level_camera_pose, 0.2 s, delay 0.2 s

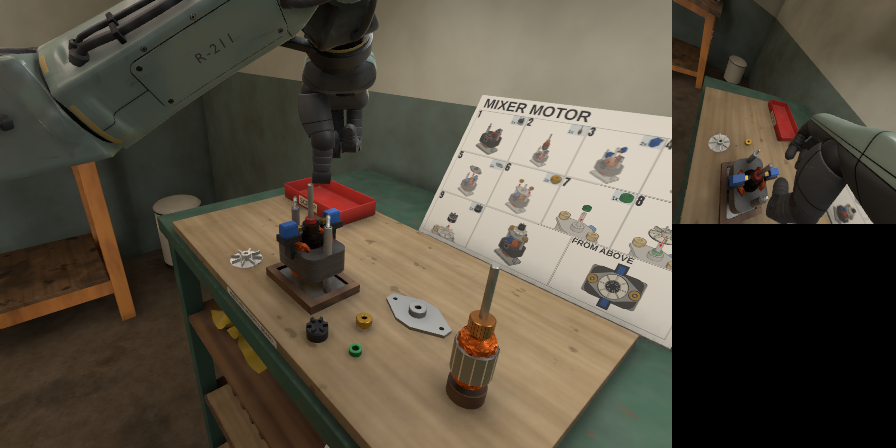R -13 157 472, 1 100 0, 3 0 100, 19, tips 22 30 129, 23 83 130, 8 53 89, -13 48 79. Camera 350, 1 43 90, 100 -2 0
R497539368501600500503500600019t500500500i500500500m500500500r500500500

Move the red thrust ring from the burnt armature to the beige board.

R493540370500600500499500600019t500499500
